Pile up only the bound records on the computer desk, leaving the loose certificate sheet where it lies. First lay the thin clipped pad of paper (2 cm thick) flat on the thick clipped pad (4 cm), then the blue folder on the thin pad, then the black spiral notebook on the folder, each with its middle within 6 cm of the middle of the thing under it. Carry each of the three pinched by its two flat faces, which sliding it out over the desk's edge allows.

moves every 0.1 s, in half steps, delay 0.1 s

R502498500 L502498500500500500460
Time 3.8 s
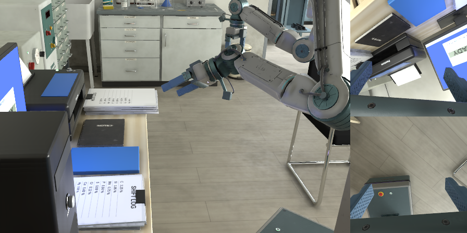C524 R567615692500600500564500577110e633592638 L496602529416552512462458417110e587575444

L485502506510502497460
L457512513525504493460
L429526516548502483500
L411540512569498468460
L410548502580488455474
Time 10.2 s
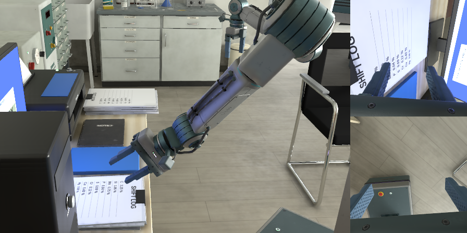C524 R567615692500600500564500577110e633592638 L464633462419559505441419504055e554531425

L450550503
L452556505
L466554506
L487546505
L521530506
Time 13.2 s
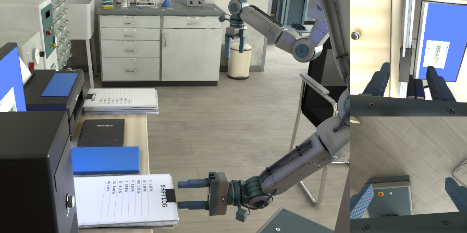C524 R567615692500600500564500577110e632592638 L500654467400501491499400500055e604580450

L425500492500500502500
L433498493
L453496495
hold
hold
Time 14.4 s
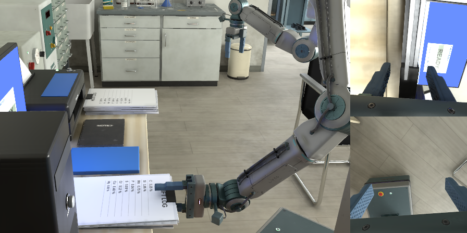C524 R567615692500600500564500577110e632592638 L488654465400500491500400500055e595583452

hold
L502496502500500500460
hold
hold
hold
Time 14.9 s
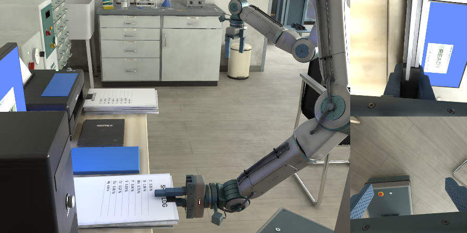C524 R567615692500600500564500577110e632592638 L488655465400500491500400500018e595583452

hold
L502492500
L502474500
L502452500
L502434500
L504428502
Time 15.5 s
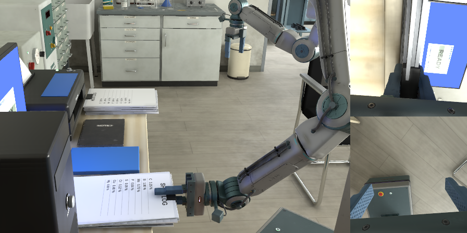C524 R567615692500600500564500577110e632592638 L487651465400502490498400500018e595579447

L504444502
hold
L502482502
hold
hold
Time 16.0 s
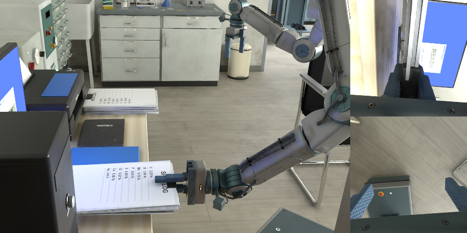C524 R567615692500600500564500577110e632592638 L488643465400502491498400500018e596574443

hold
L515486527499504506500
L524480558499508506500
L530476593499514506500
L527476620500520504500
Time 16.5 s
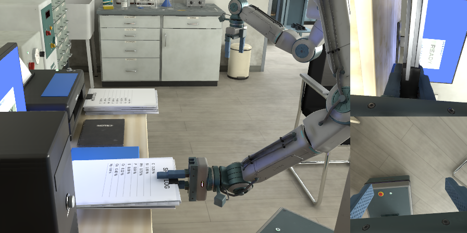C524 R567615692500600500564500577110e632592638 L490642472400501495499400500018e598575444

L521480635500522504500
L511482640500522504500
L505484642500522504500
L501486641500522504500
L499488639498524504500
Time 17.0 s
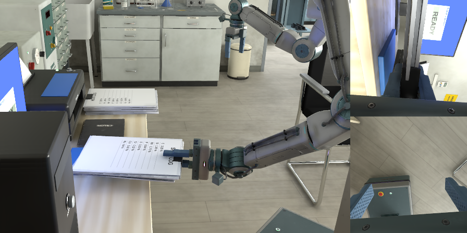C524 R567615692500600500564500577110e632592638 L492640499401501510499400500018e604582452

L497490639500522504500
L495492637500522504500
L493494636500522504500
L492494634500522504500
L490494632500522504500
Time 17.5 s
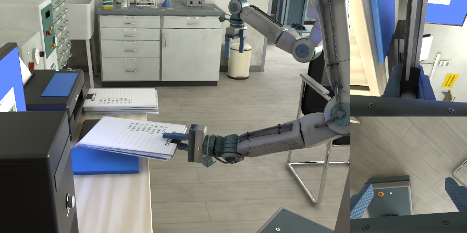C524 R567615692500600500564500577110e632592638 L491639526403500526500400500018e605591466

L490494630500520502500
L490494630500520502500
L490496628500520502500
L490496628500522504500
L490496626502522504500
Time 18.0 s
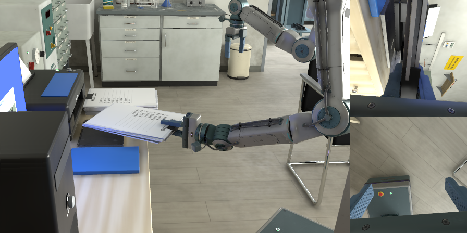C524 R567615692500600500564500577110e632592638 L488639552408501540500400501018e603598481

L488496626502520504500
L488496626502520502500
L488496626500520502500
L490496626500520502500
L489496624502520502500
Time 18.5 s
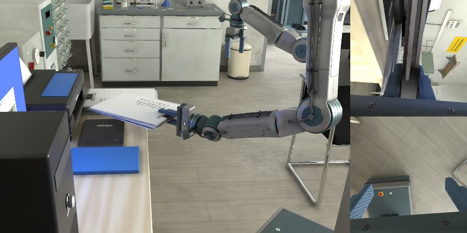C524 R567615692500600500564500577110e632592638 L485640577415501553500400501018e598602497

L489496624502520502500
L489496624502520502500
L490496614502518502500
L493496599502516504500
L495496567
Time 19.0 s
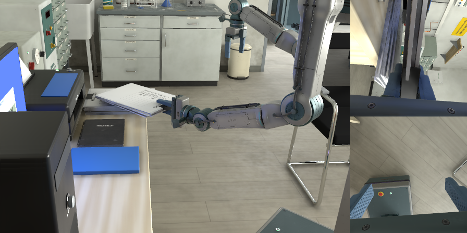C524 R567615692500600500564500577110e633592638 L483640600423501564500400501018e591604513

hold
L502494514502502502500
hold
hold
hold
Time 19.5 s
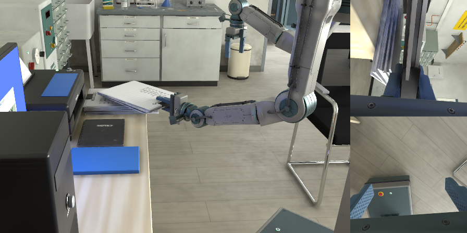C524 R567615692500600500564500577110e633592638 L483640605424501566500400501018e589604516

hold
L502494500504500504500
L496494498504506504500
L486498500504514504500
L476504499502524502500
L472510499502528502500
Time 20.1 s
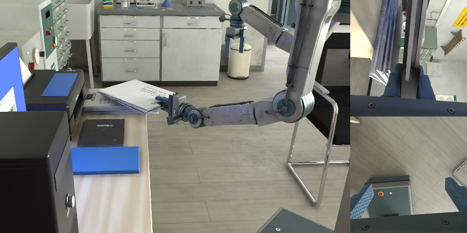C524 R567615692500600500564500577110e633592638 L481641605429499570501400500018e585604515

L476518499500524502500
L484522500502516502500
L494520499
hold
hold
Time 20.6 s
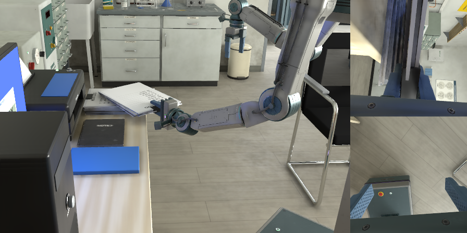C524 R567615692500600500564500577110e633592638 L477645605437500578500400500018e577603515

hold
hold
L502496498500500500537
hold
hold
hold
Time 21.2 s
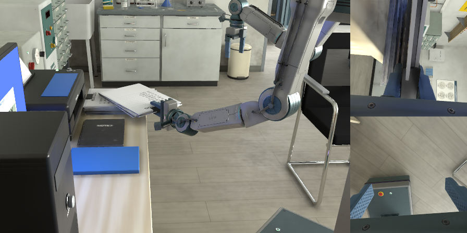C524 R567615692500600500564500577110e633592638 L477645605437500578500400500032e577603515

hold
hold
L504498496
L520498478
L539498453
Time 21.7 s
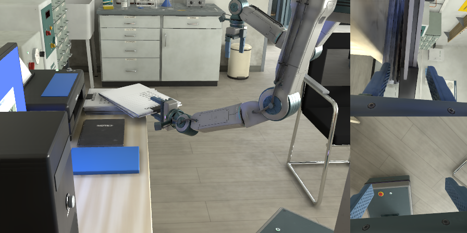C524 R567615692500600500564500577110e633592638 L478645605437500578500400500055e577603514

L557500429
L564504421
L549528436
L527550467
L496548504
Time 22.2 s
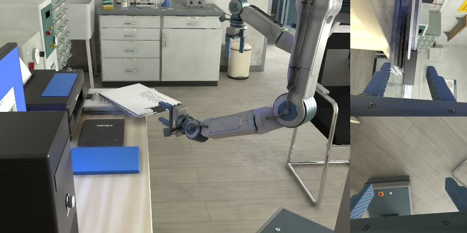C524 R568614692500600500564500577110e633592638 L487648592437500578500400500055e586603504

L474532535
L459512551
L456502557
L456498555
L459498551
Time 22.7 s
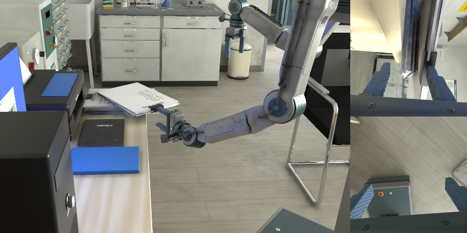C524 R567615692500600500563500577110e632592638 L482653599437500578500400500055e577603515

L472496537
hold
hold
hold
hold
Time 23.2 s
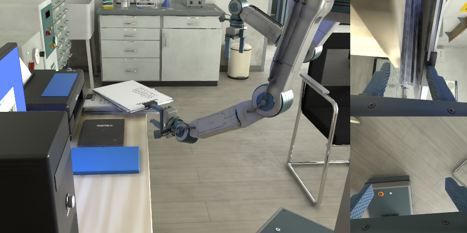C524 R567615692500600500564500577110e633592638 L477653605437500578500400500055e573602519

hold
hold
hold
L500500498
hold
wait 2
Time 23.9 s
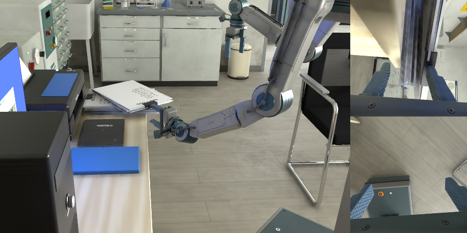C524 R567615692500600500564500577110e633592638 L477654605437500578500400500055e572602520

hold
L508490479500492498500
L516480458500482498500
L518472442498468496500
L513464438498458496500
L509462437497452494500
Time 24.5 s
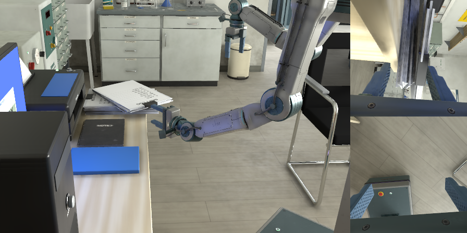C524 R567615692500600500564500577110e633592638 L478650598427502568499400501055e582603514

L505464437497450492500
L501468434497452490500
L496472430497452488500
L489474419497454486500
L482476411496454482500
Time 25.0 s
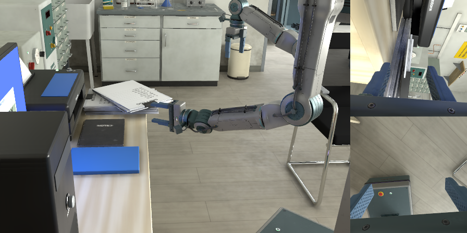C524 R567615692500600500564500577110e633592638 L478644584409508541492400502055e593604510

L475476402498454480500
L470478393497454476500
L465480385499454472500
L465484377499454470500
L462486373501454468500
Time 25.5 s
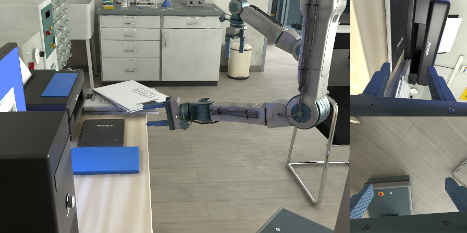C524 R567615692500600500564500577110e633592638 L472639563403523511476403498055e593603502

L460484372501454468500
L456484370501454468500
L456482368500456466500
L453484364502456466500
L453482362502456466500
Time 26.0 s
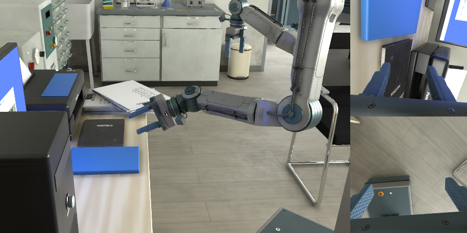C524 R567615692500600500564500577110e633592638 L463637538412545484457411487055e581600490

L456484372503460468500
L462484387501464472500
L473486416502474478500
L484490449
L495492476499492494500
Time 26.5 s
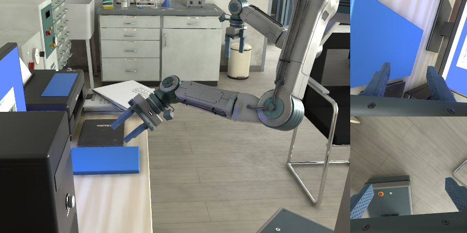C524 R567615692500600500564500577110e633592638 L456635517427560467446420475055e566593478

L499494490
hold
hold
hold
L487514493
L472532485
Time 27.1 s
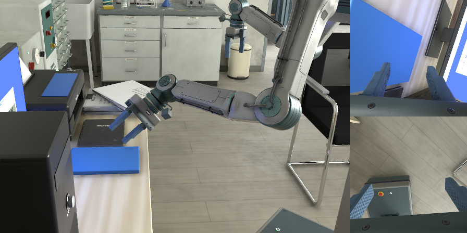C524 R567615692500600500564500577110e633592638 L455635516428560466446420474055e565593478

L462546480
L462552480
L472550485
L489542493
L524526499
